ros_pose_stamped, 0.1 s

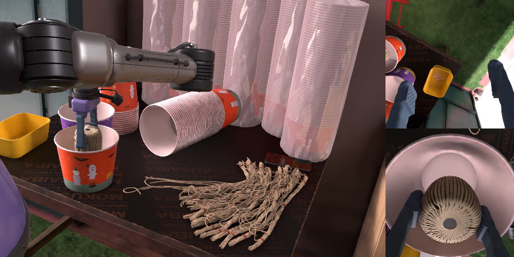R 426 -355 141, 0 0 -100, -87 50 0, 70. L 444 -29 447, 0 0 -100, 0 100 0, 100. Camera -610 -257 659, 84 -33 -42, -33 -94 8
right_pose: {position: {x: 0.4259, y: -0.3550, z: 0.1409}, orientation: {x: 0.501, y: -0.866, z: -0.001, w: 0.002}}
right_gripper: {position: 0.0705}
left_pose: {position: {x: 0.4442, y: -0.0293, z: 0.4468}, orientation: {x: 0.000, y: -1.000, z: 0.000, w: 0.000}}
left_gripper: {position: 0.1000}

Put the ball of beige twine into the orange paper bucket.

right_pose: {position: {x: 0.4258, y: -0.3550, z: 0.1019}, orientation: {x: 0.501, y: -0.865, z: 0.000, w: 0.000}}
right_gripper: {position: 0.0600}
left_pose: {position: {x: 0.4441, y: -0.0293, z: 0.4469}, orientation: {x: 0.000, y: -1.000, z: 0.000, w: 0.000}}
